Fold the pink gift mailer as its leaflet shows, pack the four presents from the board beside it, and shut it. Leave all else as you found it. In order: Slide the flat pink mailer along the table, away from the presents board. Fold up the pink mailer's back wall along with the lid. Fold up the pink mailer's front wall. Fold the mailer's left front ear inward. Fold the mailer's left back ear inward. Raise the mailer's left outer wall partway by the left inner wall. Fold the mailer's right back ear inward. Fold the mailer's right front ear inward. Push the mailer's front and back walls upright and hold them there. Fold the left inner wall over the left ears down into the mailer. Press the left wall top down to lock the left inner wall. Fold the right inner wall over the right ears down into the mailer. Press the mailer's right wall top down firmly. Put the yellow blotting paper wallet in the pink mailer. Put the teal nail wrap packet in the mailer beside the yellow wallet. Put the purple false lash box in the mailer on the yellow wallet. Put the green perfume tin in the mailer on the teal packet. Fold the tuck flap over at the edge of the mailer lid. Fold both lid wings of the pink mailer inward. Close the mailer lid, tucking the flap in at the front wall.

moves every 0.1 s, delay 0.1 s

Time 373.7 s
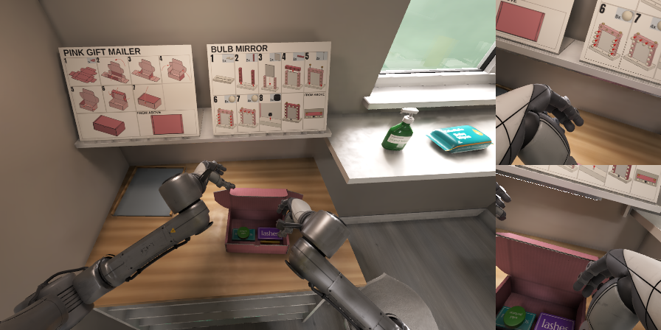C545 R528650339464593512523496597062t512512634i525590636m506591636r489591631e591643247 L483635369565569533550494414064t512489634i525410636m507409635r489409632e401632275 E502545

R528461538504518520500e495500513
R520463544504518521500
R516466547504518521500
R505482541504515517500
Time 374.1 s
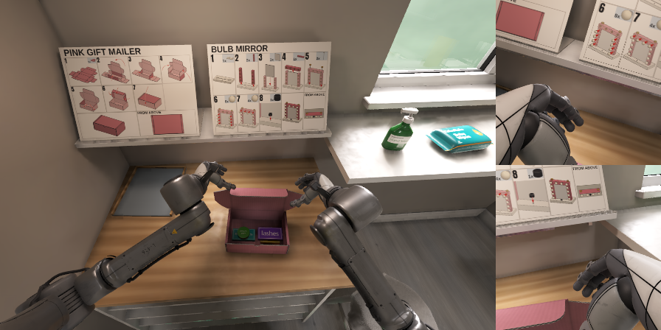C545 R539634356443577528547502588063t512511634i525590636m506591636r489591631e591642250 L483635369565569533551494414064t512489634i525410636m507409635r489409632e401632275 E502545

R490507528503509509500
R484518515501504503500
R489512505
hold
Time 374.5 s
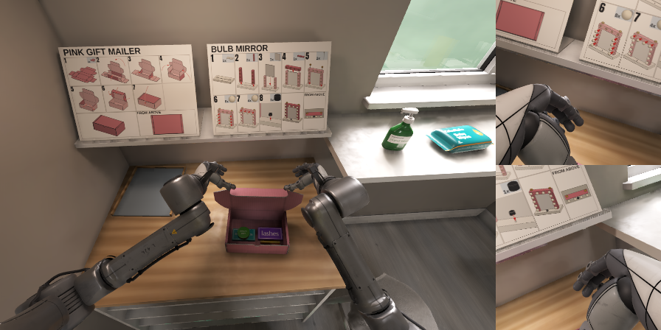C545 R536635367437569537556507583063t512511634i525590636m506591636r489591631e581644255 L483635369565568533551494414064t512489634i525410636m507409635r489409632e402632275 E502545

hold
hold
hold
hold
R499500499 L499499499
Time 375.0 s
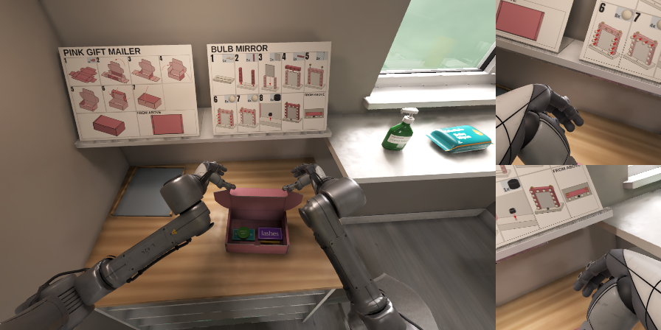C545 R536635367438569537556506583063t512511634i525590636m506591636r489591631e579644255 L483635369565568533551494414064t512489634i525410636m507409635r489409632e401632275 E502545

L499499499
hold
hold
Re511497503
Re526492507
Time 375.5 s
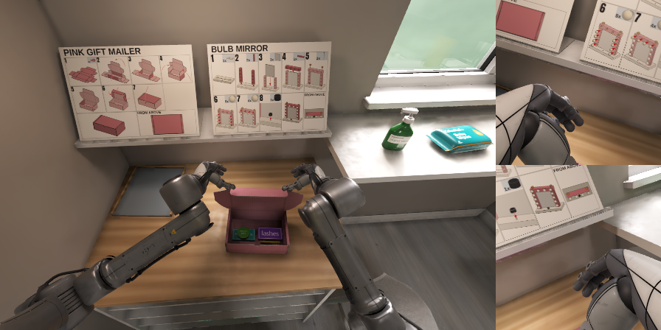C545 R536635367438569537556506583063t512511634i525590636m506591636r489591631e579644255 L482635369565568533551494414064t512489634i525410636m507409635r489409632e401632275 E502545

Re536487510
Re538484511
Re533485511
hold
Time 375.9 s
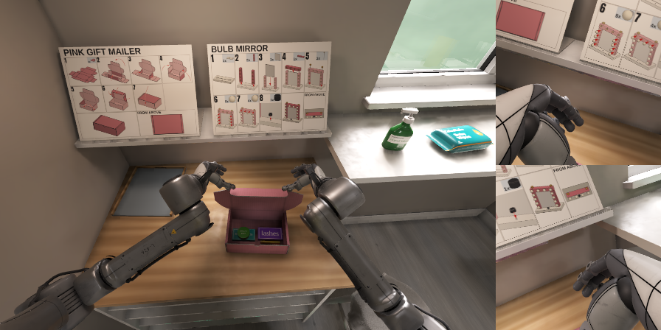C545 R536635367438569537556506583063t512511634i525590636m506591636r489591631e592640258 L482635369565568533551494414064t512489634i525410636m507409635r489409632e401632275 E502545

hold
hold
L499499499
hold
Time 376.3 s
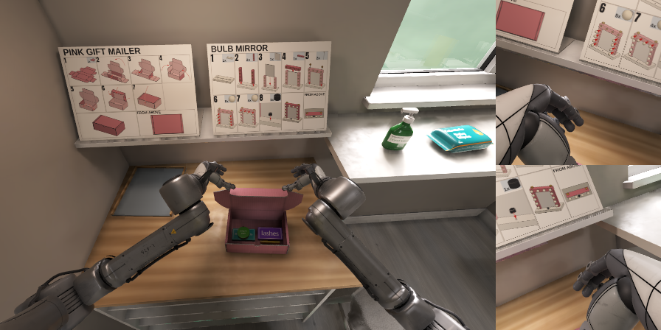C545 R536635367438569537556506583063t512511634i525590636m506591636r489591631e596638259 L482635369565568533551494414064t512489634i525410636m507409635r489409632e401632275 E502545

R500501498 L500501499
R501509497501500500500e501501493 L501510498501500500500
R501518495502501500500e499504487 L501518496
R501522494 L501522495501500500500
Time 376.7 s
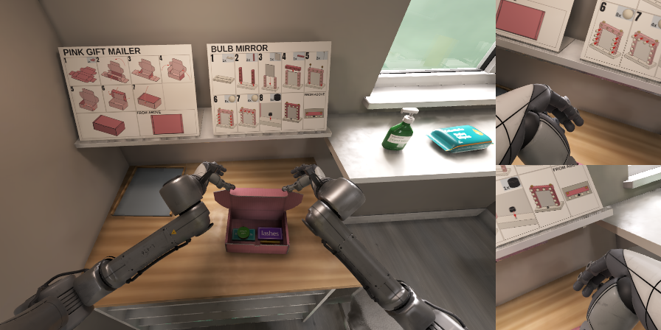C545 R536637367438569537556506583063t512511634i525590636m506591636r489591631e596638258 L482637369565568533551494414064t512489634i525410636m507409635r489409632e401633274 E502545

R500523495 L501523495
R500522499 L500522498e501504491
R500523503498500501500 L500522502499500499500e501502497
R501521505493501503500 L499520505493499498500e502499505
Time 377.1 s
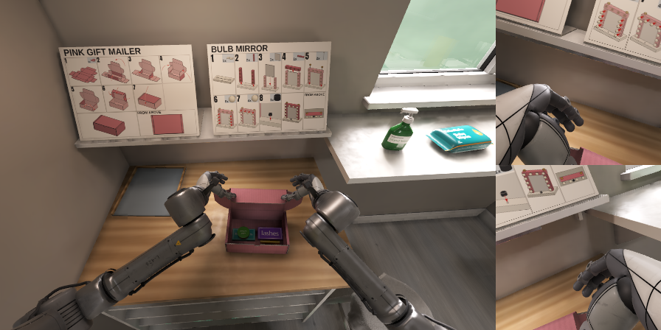C545 R536646366438568539557505582064t512511634i525590636m506591636r489591631e595640253 L483647368565568534550495414064t512489634i525410636m507409635r489409632e402635269 E502545

R502518505487503505500t500501500 L499518505486497495500e503496512
R503513502480506509500 L498513502479494492500
R503511498476509513500 L497511499475491489500t500499500
R502510496475511516500t500502500 L497510496474489486500
